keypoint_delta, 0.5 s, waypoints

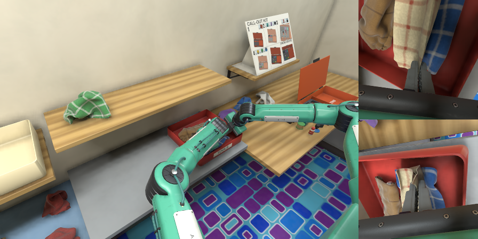R 250 711 810, -27 88 38, 52 47 -71, 3. L 97 712 698, -27 89 37, 53 46 -71, 3. Base. Camera 1605, 0 61 79, 100 1 0

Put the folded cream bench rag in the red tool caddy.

R503509497506505491501500497 L503508496501501498506506492 B500500500
